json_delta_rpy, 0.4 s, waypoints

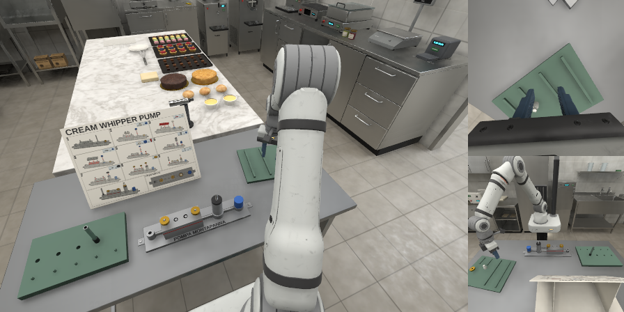R 555 -257 107, 0 0 -100, 66 75 0, 42. Base. Camera 1 119 715, 68 -27 -68, -37 -93 0

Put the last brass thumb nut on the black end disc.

{"arm": {"position": {"x": 36.0, "y": -102.2, "z": -20.5}, "rotation": {"roll": 0.0, "pitch": 0.1, "yaw": 28.9}}}
